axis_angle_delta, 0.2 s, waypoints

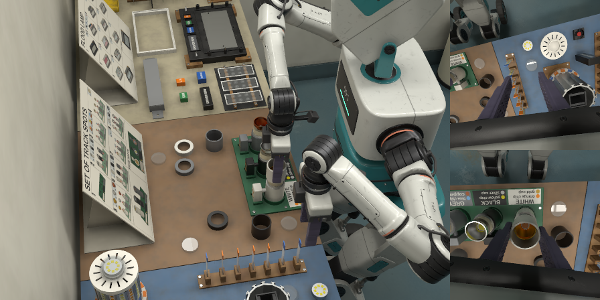R 332 68 128, 0 0 -100, 9 100 0, 54. L 311 370 267, 0 0 -100, 0 100 0, 55. Base. Camera 571 1162 1422, -6 -67 -74, -100 9 0

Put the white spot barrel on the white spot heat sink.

right position: 0.0 0.1 -2.1; rotation: 0.67 -0.73 0.08 0.1; gripper: 4.8
base: -0.1 0.0 0.0
